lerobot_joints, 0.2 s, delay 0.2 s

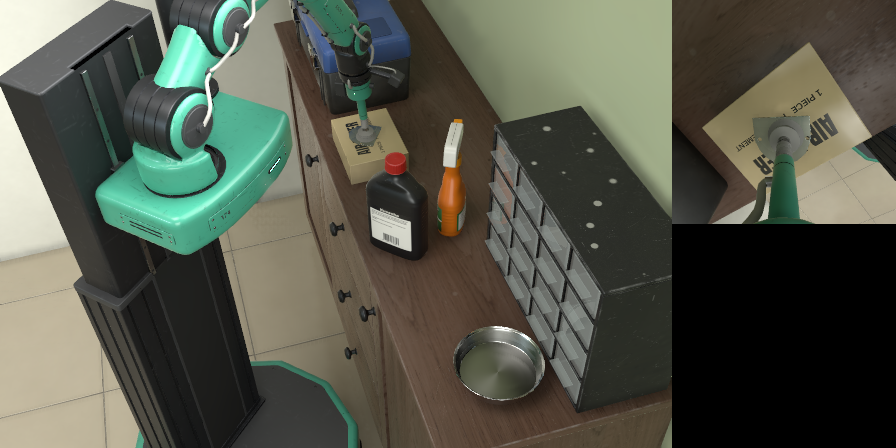R joints -88 52 20 74 -1 26 -104, 79 523 50, 1 12 -99, 22 -97 -11, 40. Torso joints 817. Camera 833 -687 1185, -42 58 -70, 85 51 -8
{"j1.pos": -88.0, "j2.pos": 52.4, "j3.pos": 20.5, "j4.pos": 73.9, "j5.pos": -0.6, "j6.pos": 26.3, "j7.pos": -104.0, "grip.pos": 100, "t1.pos": 817.1}

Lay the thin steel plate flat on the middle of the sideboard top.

{"j1.pos": -88.0, "j2.pos": 52.8, "j3.pos": 20.5, "j4.pos": 73.7, "j5.pos": -0.7, "j6.pos": 26.3, "j7.pos": -103.9, "grip.pos": 0, "t1.pos": 817.0}
